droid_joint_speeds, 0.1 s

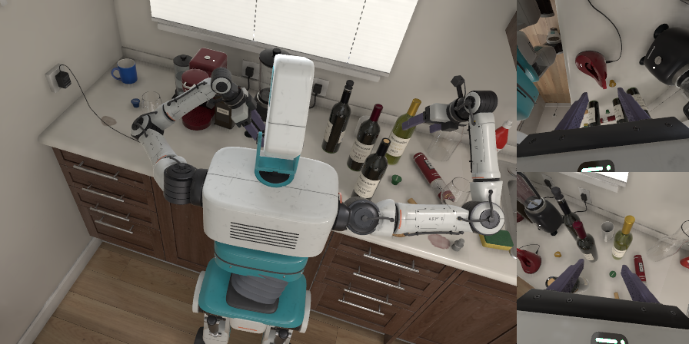R joints 135 85 -94 98 -74 96 7, 442 -441 319, 51 23 -83, 24 -96 -12, 90. L joints 72 40 -43 120 97 -94 -4, 396 61 213, 11 -55 -83, 99 17 2, 71. Torso joints 389. Base. Camera -598 -1 1114, 67 4 -74, 15 -98 8

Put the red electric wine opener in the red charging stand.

[-0.38, 0.36, -0.19, -0.17, 0.12, -0.75, -0.76, 0.30, -0.40, 0.74, 0.63, 0.05, 0.46, 0.20, -0.57, 0.13, 0.000, 0.000, 0.000, 0.00]
